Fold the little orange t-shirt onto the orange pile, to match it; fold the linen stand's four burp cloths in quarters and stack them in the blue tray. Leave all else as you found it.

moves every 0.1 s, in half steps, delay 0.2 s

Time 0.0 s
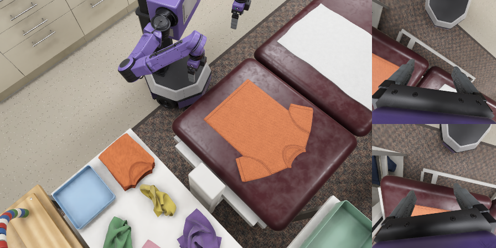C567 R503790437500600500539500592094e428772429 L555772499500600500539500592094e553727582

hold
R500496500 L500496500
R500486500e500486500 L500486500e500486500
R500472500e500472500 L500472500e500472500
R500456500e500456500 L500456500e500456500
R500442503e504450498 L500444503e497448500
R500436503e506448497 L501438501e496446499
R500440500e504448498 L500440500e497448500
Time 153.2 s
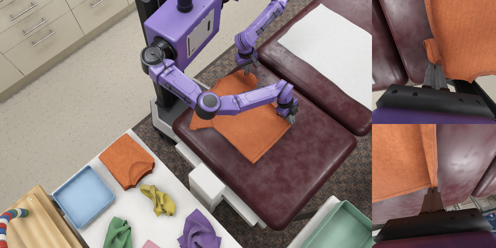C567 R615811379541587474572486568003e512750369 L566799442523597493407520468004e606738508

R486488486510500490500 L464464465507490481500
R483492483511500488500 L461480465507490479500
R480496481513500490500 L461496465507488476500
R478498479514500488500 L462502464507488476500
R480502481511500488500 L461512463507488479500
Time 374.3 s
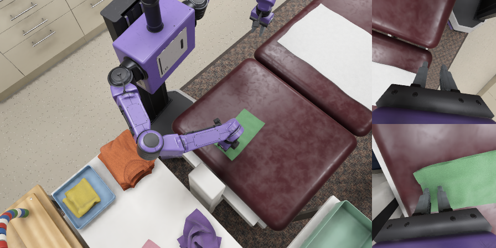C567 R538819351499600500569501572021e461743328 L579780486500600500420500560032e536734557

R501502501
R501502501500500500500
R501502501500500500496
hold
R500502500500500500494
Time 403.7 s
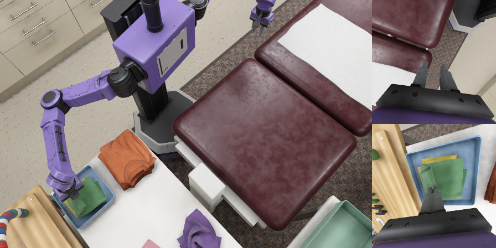C567 R377794291485598486571521567003e360753378 L579780486500600500420500560032e536735557

R530522526488500513500
R529524525488500513500
R529524525488500513500
R529526525488500513500e498514526
R530530526488500513500e498510523
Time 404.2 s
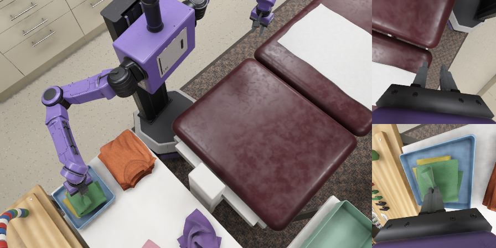C567 R383799295476594477569533565003e359754383 L579780486500600500420500560032e536735557

R530534526488500513500e496494516
R529532525489500512500e494472506
R520522519492500509500e496472502
hold
R503504503
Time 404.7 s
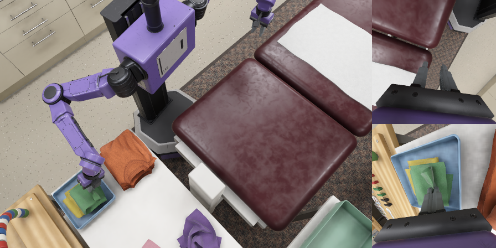C567 R389805301467589469565546561003e359752386 L579780486500600500420500560032e536735557

hold
hold
hold
R500500500499500501510
R501500501496500504507e499490499
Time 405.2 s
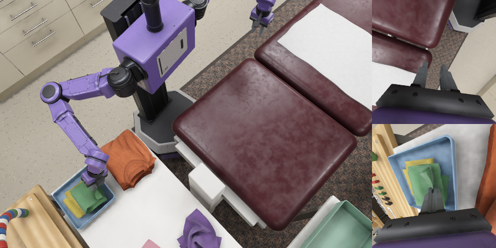C567 R390806301466588468564547560003e359751386 L579780486500600500420500560032e536735557

R503500503493500507517e498482496
R504500504492500509500e498474493
R507498507490500510506
R520494519
R532488530497500503500
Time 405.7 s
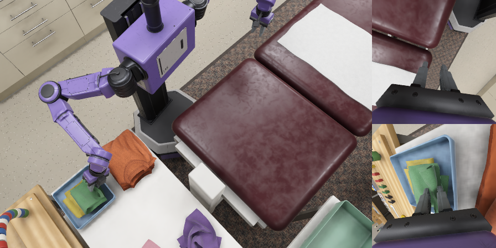C567 R391806302462585464562553558024e358748385 L579780486500600500420500560032e536735557

R530476529504500496500
R520466519511500488500
R509460511515500484500
R502456504518500484500
R491454495522500485500
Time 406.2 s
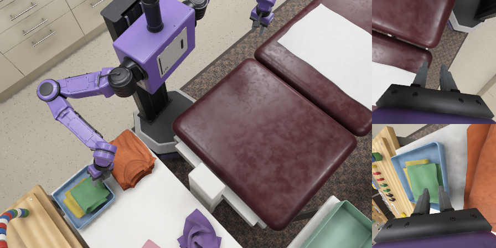C567 R396801307465587467564548560024e358746386 L580780486500600500420500560032e536735557

R481452482527502490500
R474452475531502491500
R471450472532504492500
R470450474534504491500
R470448474534504491500
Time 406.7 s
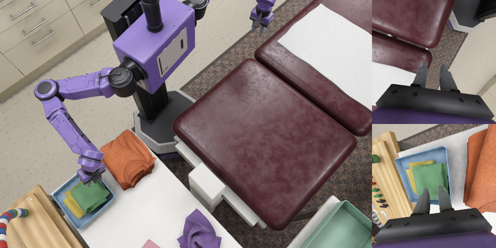C567 R392791304472595485568530567024e359740380 L579780486500600500420500560032e536735557

R470448474532502489500
R473450477530502492500
R481466482520502494500
R491482492511502497500
hold
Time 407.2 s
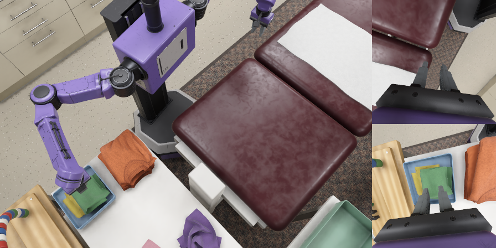C567 R386780298479597508571510570024e362732370 L579780486500600500420500560032e536735557

hold
hold
hold
R488532486494500494503
R478562474491500486505
R468586464488500480500e493578510 Le501500499
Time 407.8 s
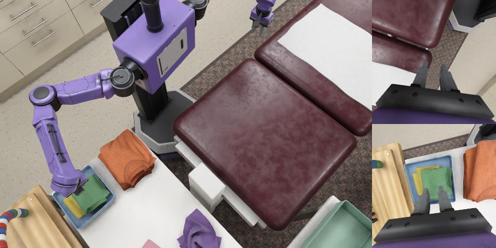C567 R386780298480597509571508570026e362732370 L579780486500600500420500560032e536735557

R465592461487500479503
R465594461485500481500
R468590464487500482500
R478578474490500487500
R488566486e504542504
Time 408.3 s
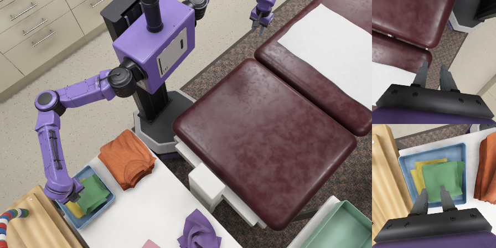C567 R379798291493600501572504569032e361747371 L579780486500600500420500560032e536735557

R496558496e503530506
R499550499e503524503
R500534500
hold
hold
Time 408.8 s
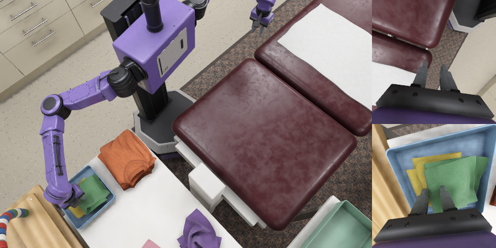C567 R377811288497600498573503569032e362753372 L579780486500600500420500560032e536735557

hold
hold
R499500499
R497500497500500500492
R497500497
R497500497500500500494
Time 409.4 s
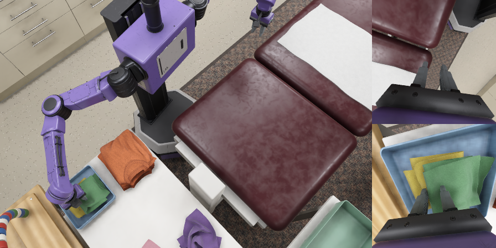C567 R377812288497600498573504569030e362753372 L579780486500600500420500560032e536735557

R497500497
R496500496500500500493
R496500496
R496500496
hold
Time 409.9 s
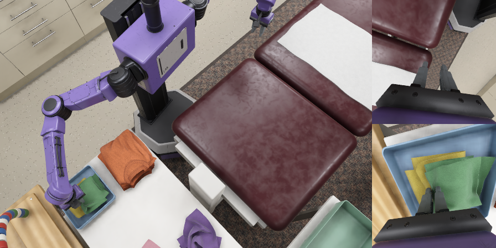C567 R376812287497600498573504569012e362753371 L579780486500600500420500560032e536735557

hold
hold
R500500500500500500494
R499500499500500500494
hold
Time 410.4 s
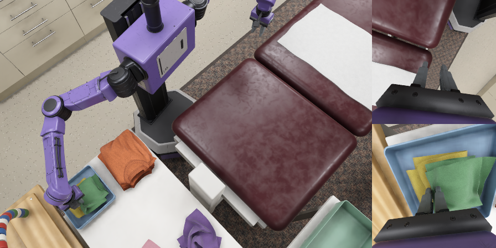C567 R375812287497600498573504569010e362753371 L579780486500600500420500560032e536735557

hold
R500502500
hold
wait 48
R497496497504500496500
R493492496508500491500
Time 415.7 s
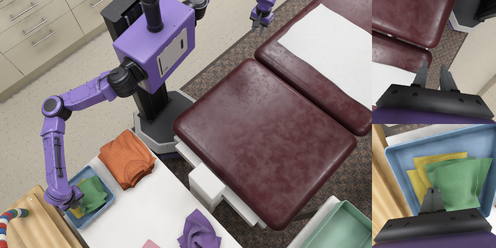C567 R375812287497600498573504569004e362753371 L579780486500600500420500560032e536735557

R490488493511500488500
R490488493511500488500
R487492490510500490500
R487494488508500491500
R486498486506500494500
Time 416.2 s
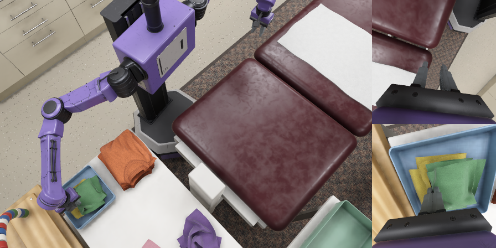C567 R373810286505600505572494569004e363752367 L579780486500600500420500560032e536735557

R486500486506500494500
R483500486504500496500
R484500488504500496500
R489500492
R494500497501500499500
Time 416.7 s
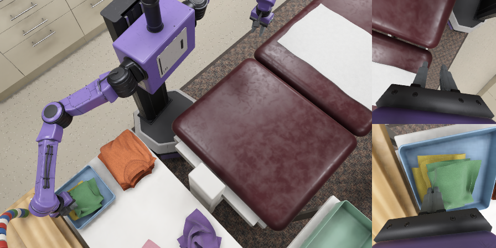C567 R370810283509599509572487568004e365751362 L579780486500600500420500560032e536735557

hold
hold
hold
hold
R499500499500500500506
R497500497500500500514
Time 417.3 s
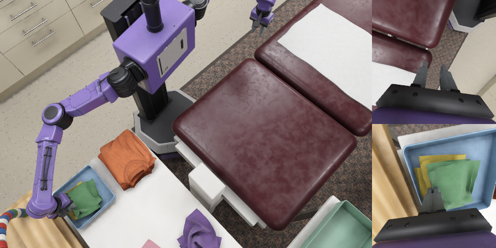C567 R369810282510599509572487568004e366751361 L579780486500600500420500560032e536735557

R496498496
R497496497
R496488496
R496480496497500503504
R494472494
